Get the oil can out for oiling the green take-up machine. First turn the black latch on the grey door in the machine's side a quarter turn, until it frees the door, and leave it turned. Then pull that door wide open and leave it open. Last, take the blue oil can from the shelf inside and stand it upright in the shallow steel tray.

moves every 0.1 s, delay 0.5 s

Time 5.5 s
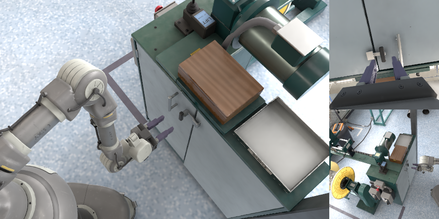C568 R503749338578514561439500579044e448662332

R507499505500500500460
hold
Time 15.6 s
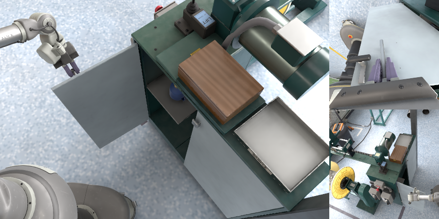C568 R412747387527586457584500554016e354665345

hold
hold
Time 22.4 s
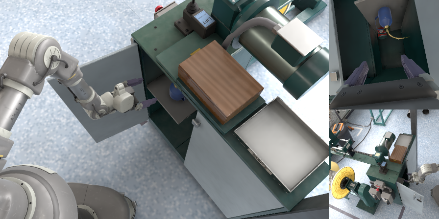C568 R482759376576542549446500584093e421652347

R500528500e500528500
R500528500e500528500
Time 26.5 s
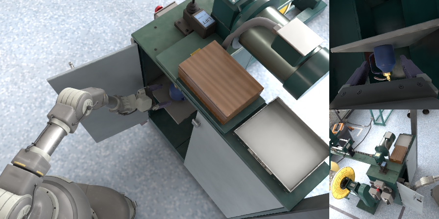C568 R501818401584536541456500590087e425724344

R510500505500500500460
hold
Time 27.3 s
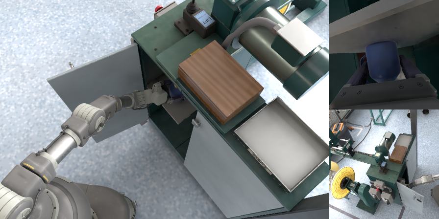C568 R516819408584536540456500590077e432737336

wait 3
R500490497
R498482494
R496475487
R494476482501501500500
R495483484
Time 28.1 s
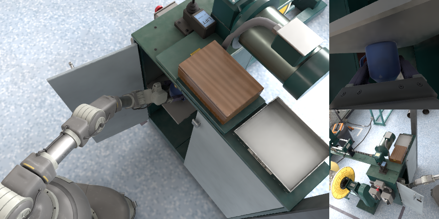C568 R516819408584536541456500590077e432737336

R497490490
hold
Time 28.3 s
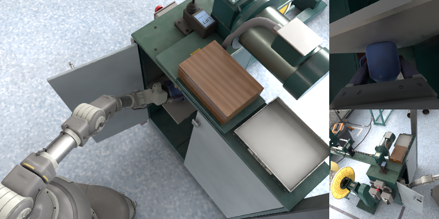C568 R516816407584536541456500590077e432734338

hold
hold
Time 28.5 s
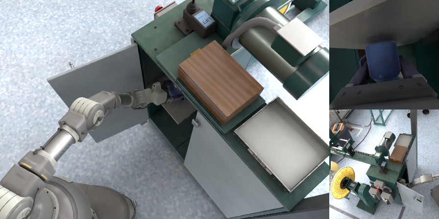C568 R515813405584536541456500590077e431726340

hold
hold
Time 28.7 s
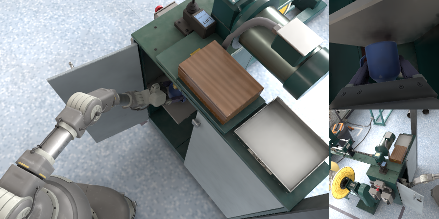C568 R514811403584536540457499590077e431722341

R498491491
R496482481
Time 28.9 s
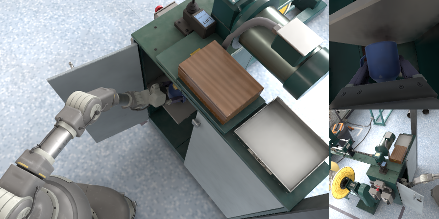C568 R514811403584536540457500590077e431722341

R492470466
R489461455
R487455447
R486453443
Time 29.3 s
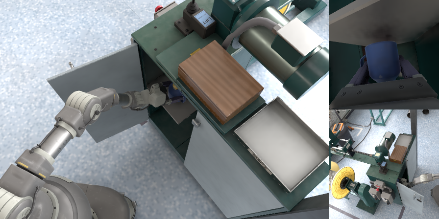C568 R514810401584536540457500590077e431721342

R487452442
R488452442
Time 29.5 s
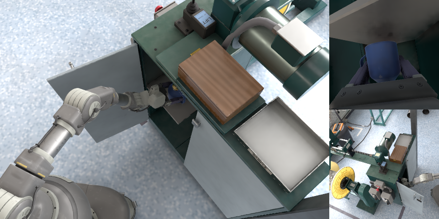C568 R513807398584536541457499590077e431714343

R490451442500500499500
R492451442
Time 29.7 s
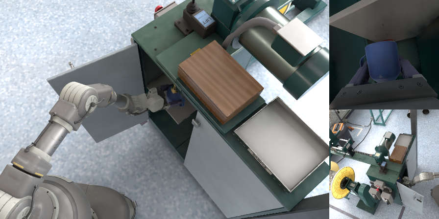C568 R510798387584536541457499590077e430704343

R495451442
R497450443e507448473
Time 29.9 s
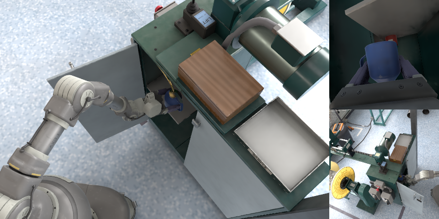C568 R508791378584536541457499590077e430693342

R501449443
R504449444500500500500
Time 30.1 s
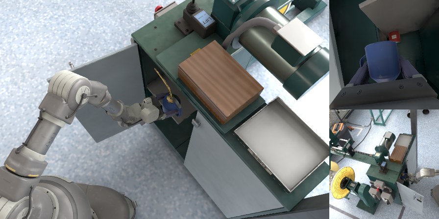C568 R507785371584536541457499590077e430684340

R508448445
R511448446
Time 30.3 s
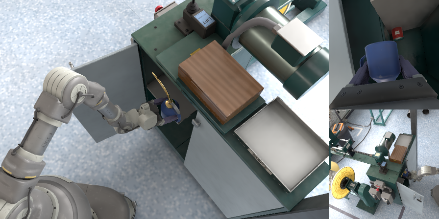C568 R506777362584536541456500590077e430675337

R515447447
R519447448
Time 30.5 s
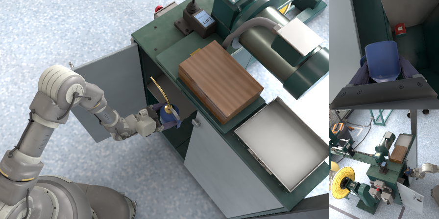C568 R505769353584536541456500590077e432667332

R524446450
R527447452
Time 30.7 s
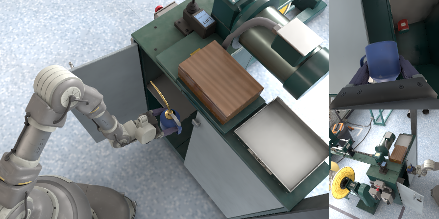C568 R506761344584536541456500590077e433659326

R531447455
R534448457
